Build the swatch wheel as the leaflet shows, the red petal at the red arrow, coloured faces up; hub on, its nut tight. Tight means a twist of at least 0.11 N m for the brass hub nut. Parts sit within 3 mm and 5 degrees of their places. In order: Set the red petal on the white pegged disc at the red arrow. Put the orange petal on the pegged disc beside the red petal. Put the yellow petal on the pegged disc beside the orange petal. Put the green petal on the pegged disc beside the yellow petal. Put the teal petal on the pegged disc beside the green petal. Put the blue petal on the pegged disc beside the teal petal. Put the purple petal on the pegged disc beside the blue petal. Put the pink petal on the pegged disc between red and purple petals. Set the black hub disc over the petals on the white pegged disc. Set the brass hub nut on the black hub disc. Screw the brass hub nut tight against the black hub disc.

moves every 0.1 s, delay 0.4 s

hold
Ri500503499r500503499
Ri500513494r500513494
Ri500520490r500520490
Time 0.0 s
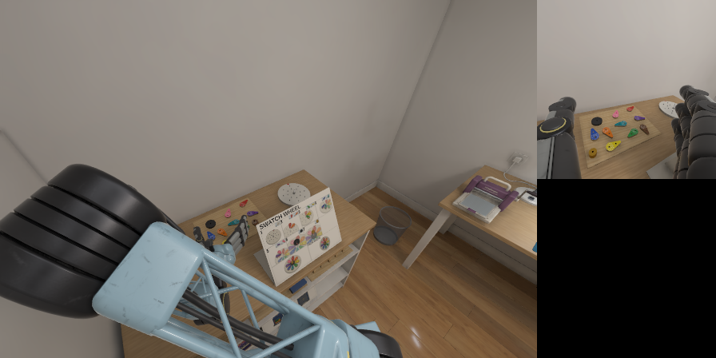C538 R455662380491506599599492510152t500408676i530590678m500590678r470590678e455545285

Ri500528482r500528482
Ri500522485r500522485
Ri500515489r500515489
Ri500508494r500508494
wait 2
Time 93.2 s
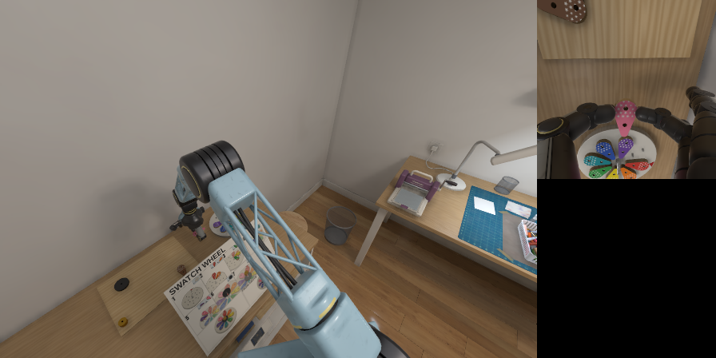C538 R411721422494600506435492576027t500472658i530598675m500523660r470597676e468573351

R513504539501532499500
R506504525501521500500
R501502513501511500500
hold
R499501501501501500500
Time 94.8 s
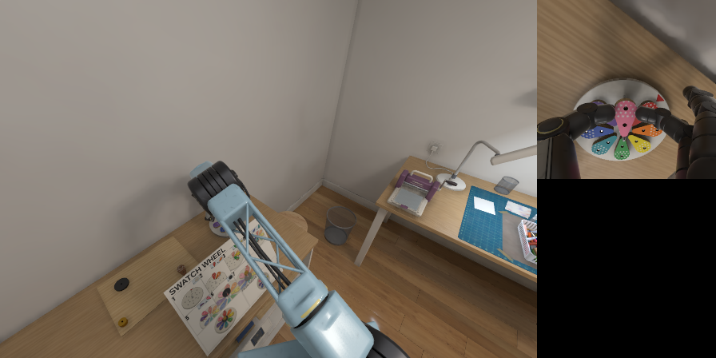C538 R426725455502600509522491597027t500472658i530594676m500523660r470595676e466595360

R500505500
R500505500
R500506500
hold
R501503500
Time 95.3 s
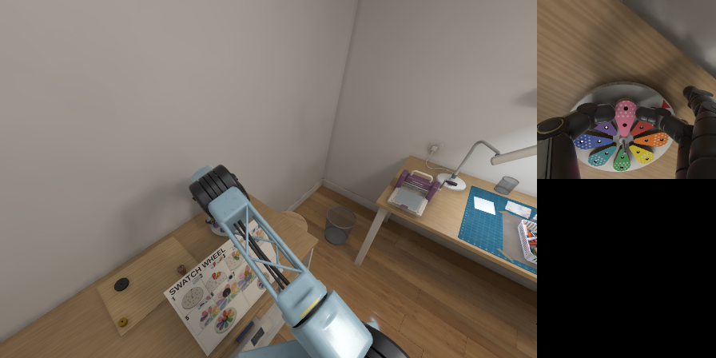C538 R426730455502600509521491597027t500472658i530594676m500523660r470595676e465598361

hold
hold
hold
R501502500t500504499r500499501
Rt500502500m500496499
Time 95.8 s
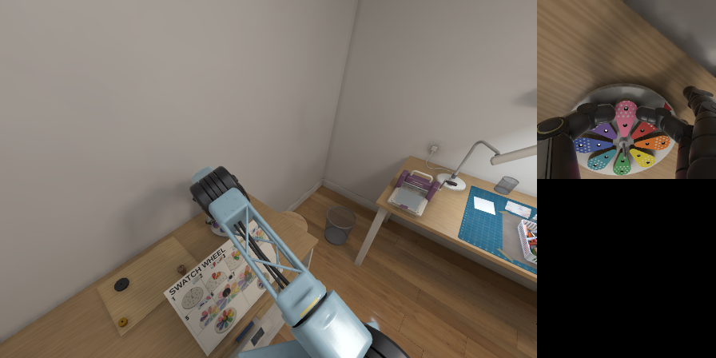C538 R426732455502600508521492597027t500473657i530594676m500523660r470595676e465599361

R501501500t500499500m500501500r500500499
R501500499r500500499
R502498499
R503493497t500498500m500502500
R504486495500499500500t500497500i500504498m500503500r500504499
R503480490500496500500t500494501i500515493m500507500r500512494
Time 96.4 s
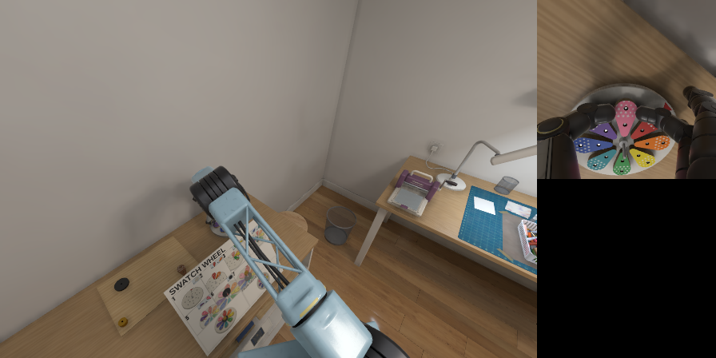C538 R426732455502600508521491597028t500472657i530594676m500523661r470595676e465599361

R498478480499488500500i500522488m500507500r500520489
R490481469499479500500i500520488
R479487457498467500500i500516489r500517489
R470493448498458499500i500510492r500511492
R464497444498452499500i500507494r500508494
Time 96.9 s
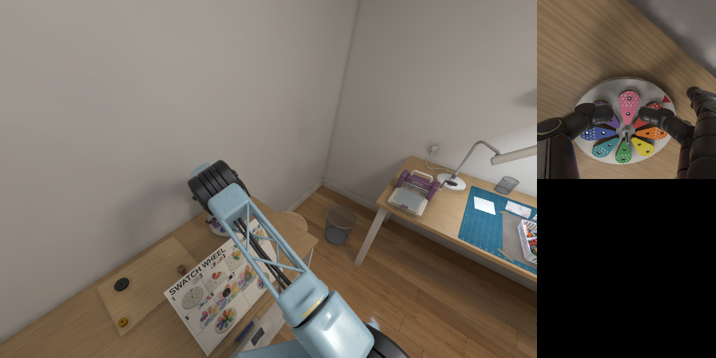C538 R427725451501600509514491599038t500468658i530607670m500529661r470606670e466590358

R460498444498450499500
R458499446498450499500r500501499
R456500447498450498500r500501499
R453500448498450498500r500502498
R452499450498450498500
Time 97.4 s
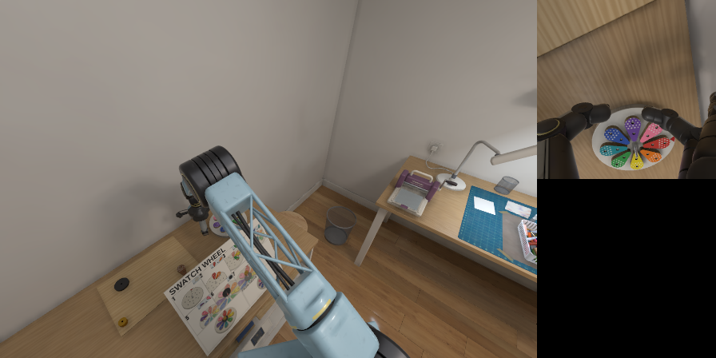C538 R412721425497600505445494583043t500466658i530624658m500532661r470624658e467576351

R451500452499451498500e483510489
R449500454499454498500e480513487
R447500453499462499500e476516484
R447500455500471499500e476517482
R446500455500483500500e474519478
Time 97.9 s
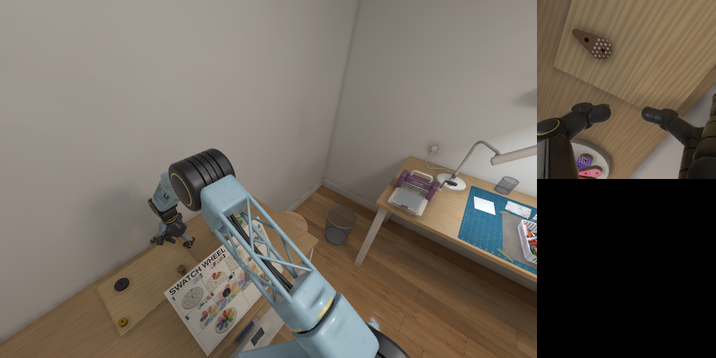C538 R389721399498600501400498509043t500466658i530625657m500532661r470623659e461577346

R446500456500492500500
R446500457
R450500460
R457503467
R467506477
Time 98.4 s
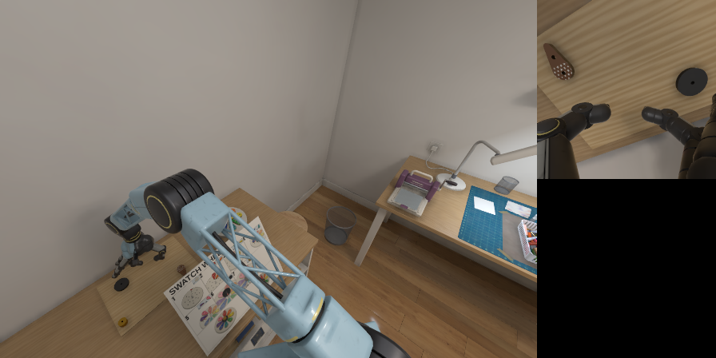C538 R364721378500600500406500465043t500466658i530625657m500532661r470623659e451584338

R479512488
R488514497
R495512501
R498508501
hold
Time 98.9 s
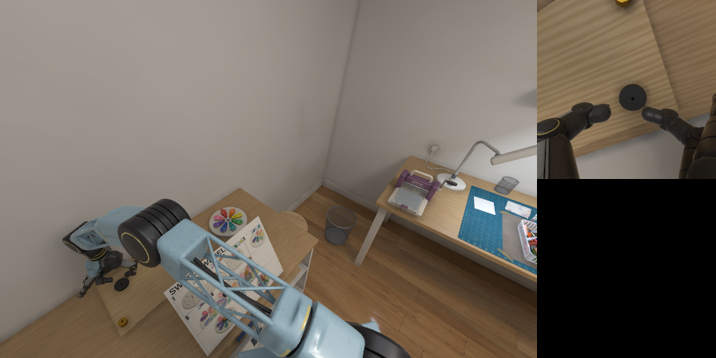C538 R342723361501600500407501464043t500466658i530625657m500532661r470623659e438600326

hold
hold
hold
R501502502t500499500
R501505502t500496502m500504502
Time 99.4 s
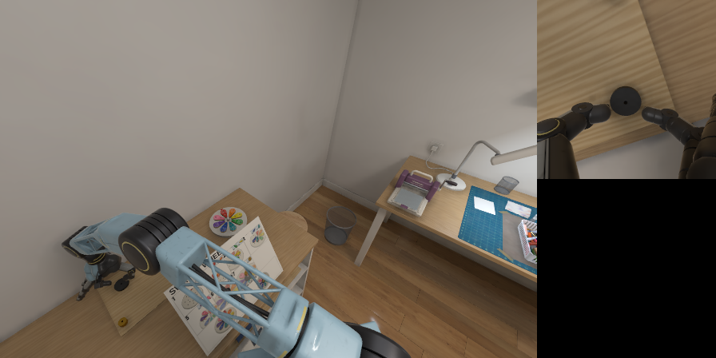C538 R341727361500600500407500464043t500466658i530625657m500532661r470623659e437604326

R501508502t500494506m500508507
R500510500
R500511500
R500511500m500501501
R500509500
R500506500
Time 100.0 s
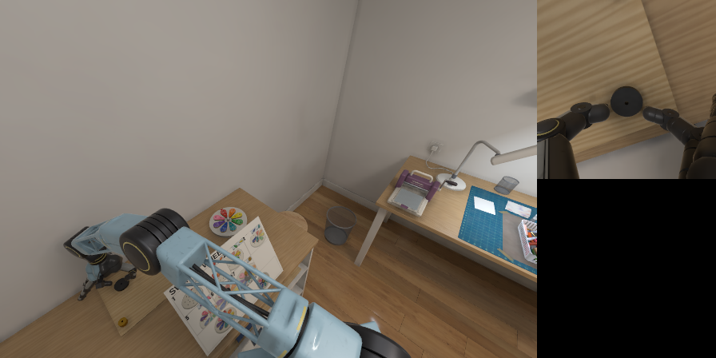C538 R341729362500600500407500464049t500463660i530625657m500535663r470623659e437605326

R500503500
R500503500500500501500t500499500
Rt500498501
hold
Rt500497502
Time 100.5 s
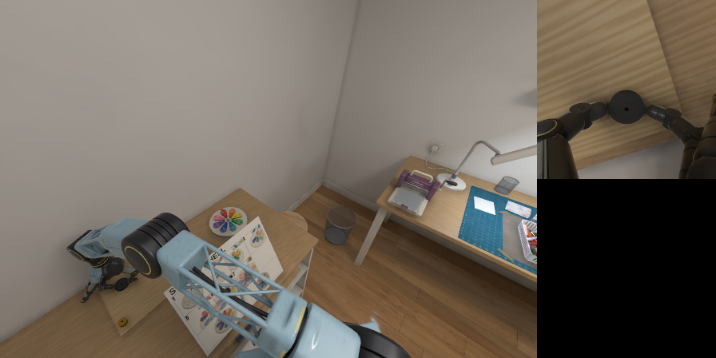C538 R341734362500600500407500464057t500460665i530625657m500540667r470623659e436609326

Rt500502496m500496495r500502498
R501505501t500504494m500495493
R501507501m500495494
R500506500m500495497
R500505499t500500503m500498500
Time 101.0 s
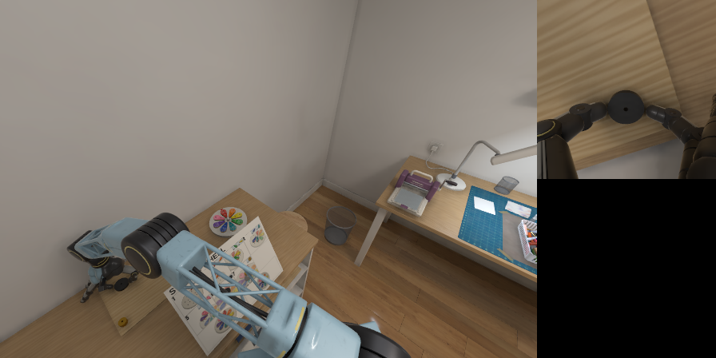C538 R340734362500600500407500465057t500460664i530625657m500540667r470623659e436609326

Rt500501505i500496504m500495500r500500499
Ri500493506r500498502
Rt500504501i500493506m500494498r500496503
Ri500494505m500495497r500498502
Ri500494504r500498501
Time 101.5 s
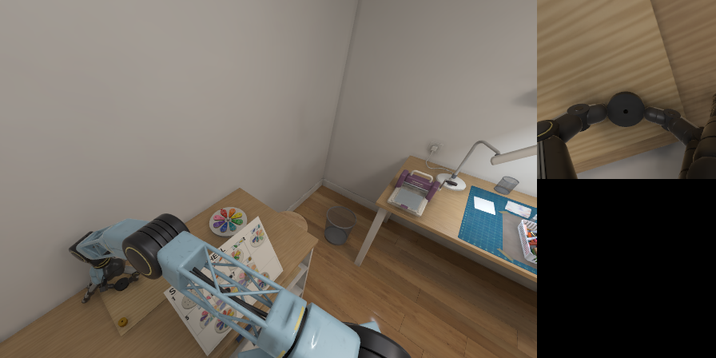C538 R340735362500600500407500464051t500461659i530624657m500535661r470621660e435610327

R500504499
R499502499i500496503r500501499
R499500499i500495503
R500497499t500505498i500495503
R500490499
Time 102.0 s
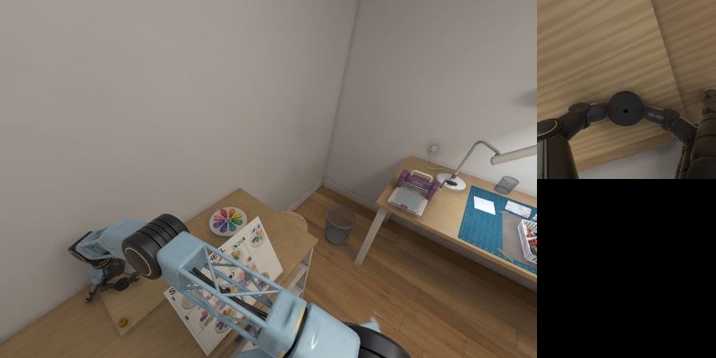C538 R341735362500600500407500465049t500461660i530615665m500534660r470614666e435610326

R500481500
R503474503
R509472507500499500500t500504499i500497502m500494499r500502498
R518474515500498500500t500505498i500494503m500493498r500501499
R530480525500496500500i500492505m500492498r500499500
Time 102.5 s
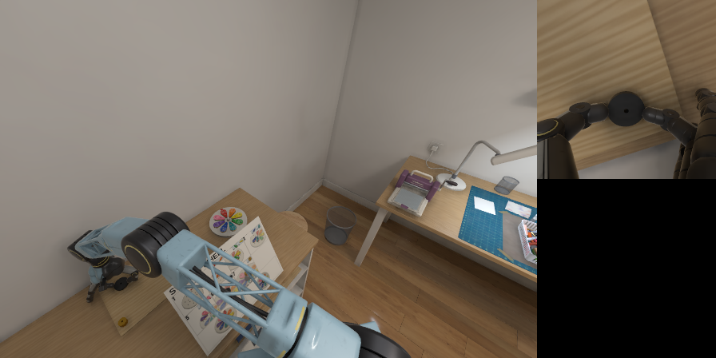C538 R341733362500600500407500464047t500463660i530608669m500533660r470611668e436608326

R541487535500494500500i500492504
R548493542499493500500i500493504r500501499
R552497544499493500500m500491497r500503498
R554500545499493500500
R554500545499493501500i500498501r500504497
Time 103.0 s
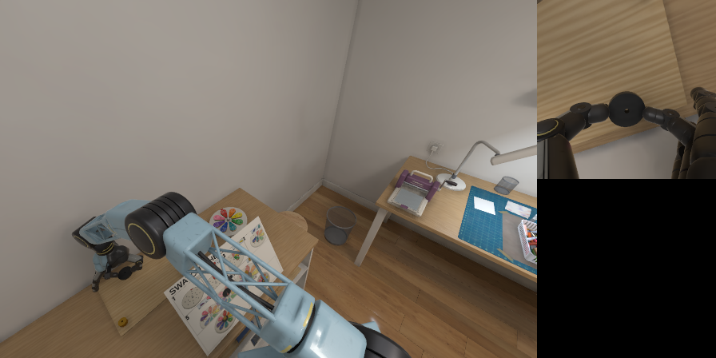C538 R349721370499600500408499461047t500464659i530602673m500533661r470607671e442595330

R554499546499493501500
R554500546500493500500
R553499546500493500500
R553500546500493500500
R554500546499493500500
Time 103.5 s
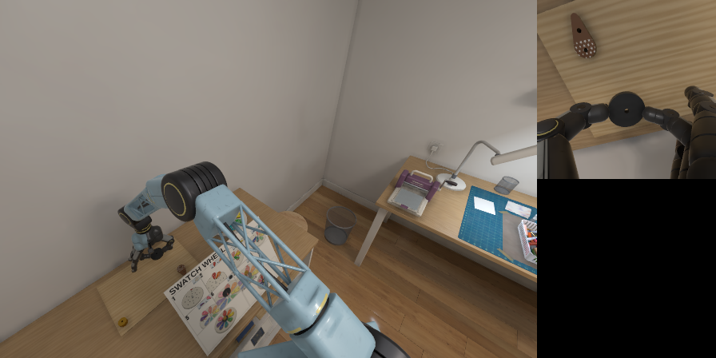C538 R375720392498600499414497449046t500464659i530596676m500533661r470604673e458584346

R553500545499493500500
R553499545499493500500
R554500545499493500500
R554500546500493501500
R553500545500493501500
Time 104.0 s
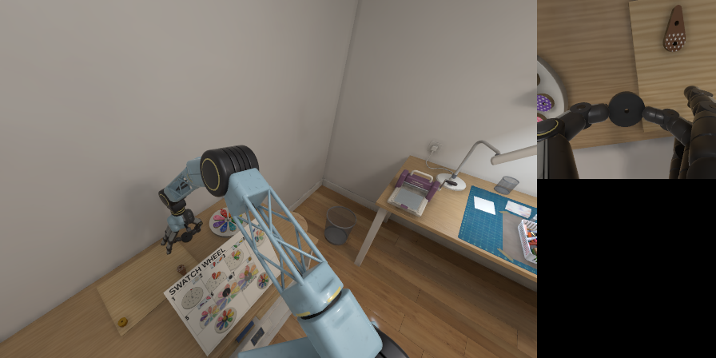C538 R402720416497600498421497439046t500464659i530596676m500533661r470602674e476580361

R551500544500493501500
R545500539500494500500
R536501531500495500500
R523502521500497500500
R513505510500498500500
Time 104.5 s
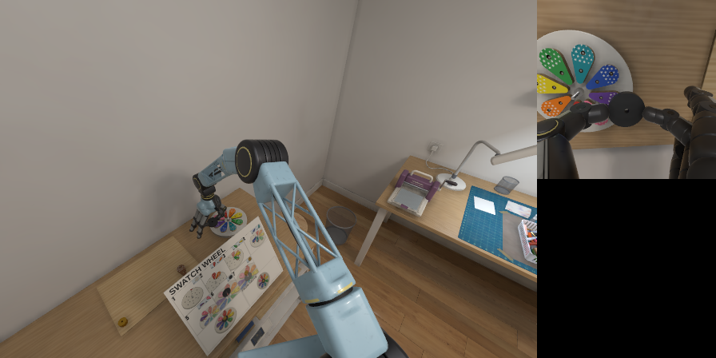C538 R429720439497600497430495429046t500464659i530596676m500533661r470602674e495581374

R504505504
R501504501
R500503500
hold
hold
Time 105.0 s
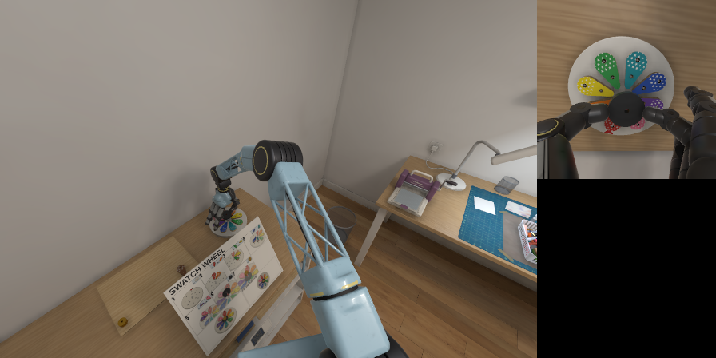C538 R443721450496600496435494424046t500464659i530596676m500533661r470602674e506586380

hold
R502501501
R503503501
R502505501
R501506500
R500507500
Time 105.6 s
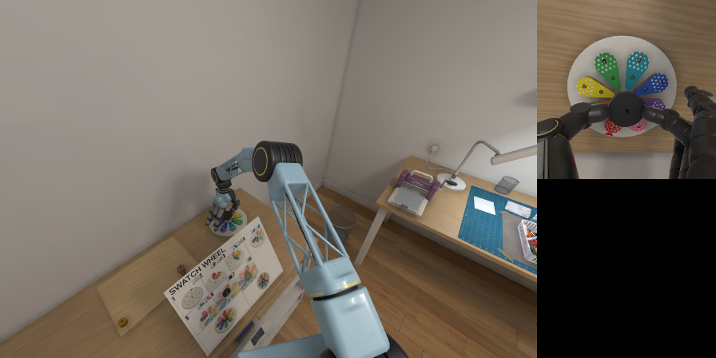C538 R443722451497600496435495424046t500464659i530596676m500533661r470602674e506587380

R500508500
R500509500
R500508500
R500507500e497503500
R500506500e496503500
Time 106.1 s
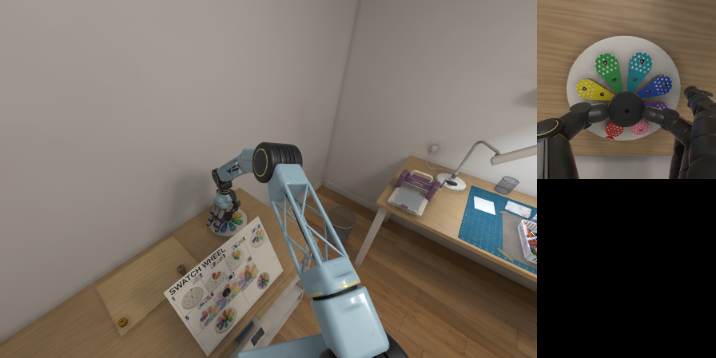C538 R443725451497600496435495424046t500464659i530596676m500533661r470602674e506589381

R500506500
R500505500
hold
hold
Rt500502499m500496499r500503498
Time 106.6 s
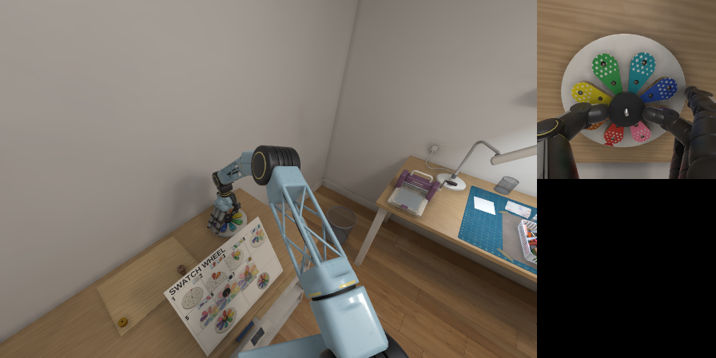C538 R443730451497600496435495424046t500464659i530596676m500533661r470602674e505591382

Rt500501500m500500501r500501500
R501501500t500500501m500501500
R501499500t500499502r500501499
R500498500t500499503m500501501
R500495500t500498503i500502499m500502502
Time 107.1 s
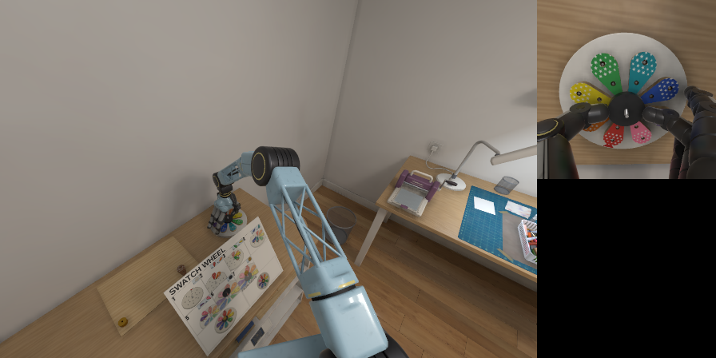C538 R443730451496600496435495424047t500463659i530596676m500533660r470601674e505592382

R500489500t500499502i500513493m500504505r500510494
R500483500t500499501i500517491m500503504r500516489
R500479500i500516490r500513491
R500477500i500515489
R501481499i500511491r500505496
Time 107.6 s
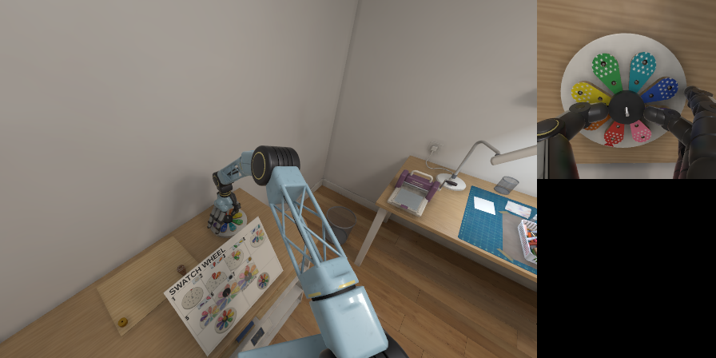C538 R444729451497600496435495424051t500461662i530596676m500536662r470602674e505591381

R501485499i500510492r500505496
R500492500i500506495r500512490
hold
hold
Ri500501499r500503497
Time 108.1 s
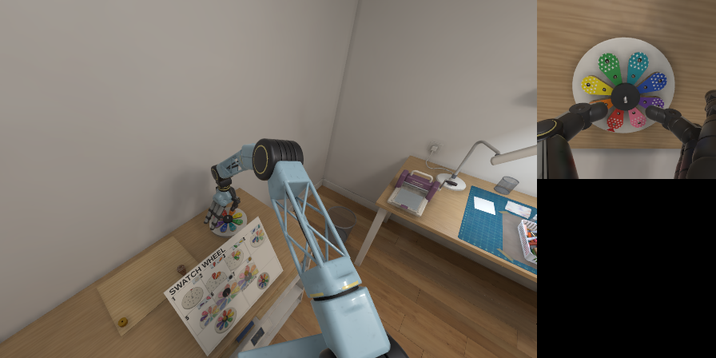C538 R443718451496600496435495424054t500461663i530621660m500538665r470614666e506584379

Rr500501499
Rt500497502m500502501
Rt500485511m500513509
Rt500467516m500533515
Rt500456512m500545511
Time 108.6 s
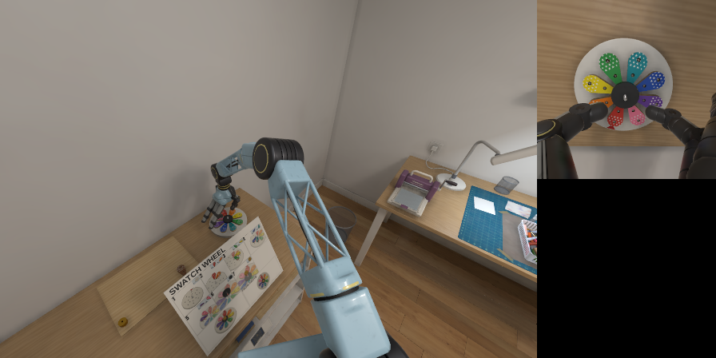C538 R443718451497600496435495424054t500461662i530624657m500538665r470624657e506583379

Rt500463505m500538504
hold
Rt500489498m500508499
Rt500495499
Rt500496499
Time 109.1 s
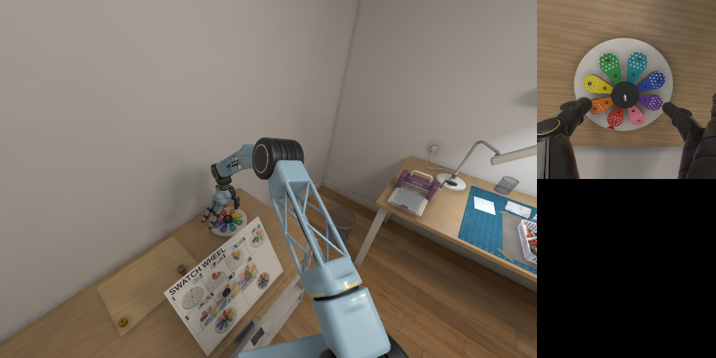C538 R443718451497600496435495424128t500425678i530624657m500577680r470625657e506583379

R498500497t500501499m500496500
R495500491500499500500t500506499m500493500
R487500480500498500500t500510500m500490500
R479499468500497500500t500510499m500490499
R470499455500496499500t500510500m500490500
